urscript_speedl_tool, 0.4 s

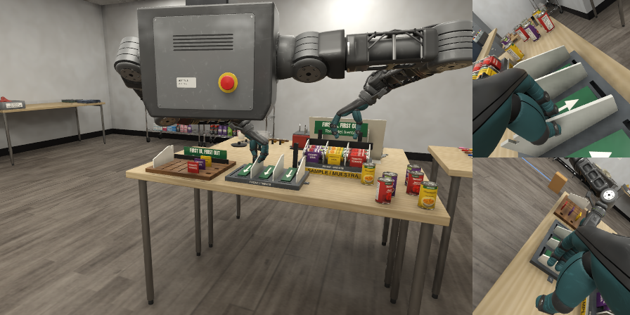R 407 195 1146, 0 100 0, -94 0 35, 49, tips 15 15 124, 21 79 126, 4 79 125, -13 79 122. L 105 349 1381, 2 100 0, -92 2 38, 0, tips 15 -36 124, 23 -49 125, 6 -49 125, -10 -43 56. Base. Camera 431, 0 24 97, 100 0 0

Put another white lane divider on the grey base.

speedl(in_tool([0.000, 0.000, 0.000, 0.00, 0.00, 0.00]), a=5) # right
rq_move(126) # right
set_thumb([0.000, 0.000, 0.000]) # right
set_index([0.000, 0.000, 0.000]) # right
set_middle([0.000, 0.000, 0.000]) # right
set_ring([0.000, 0.000, 0.000]) # right
speedl(in_tool([-0.002, -0.001, 0.007, 0.00, 0.03, 0.00]), a=5) # left
rq_move(255) # left
set_thumb([0.000, 0.000, 0.000]) # left
set_index([0.000, 0.000, 0.000]) # left
set_middle([0.000, 0.000, 0.000]) # left
set_ring([0.000, 0.000, 0.000]) # left
set_base([0.000, 0.000, 0.000])
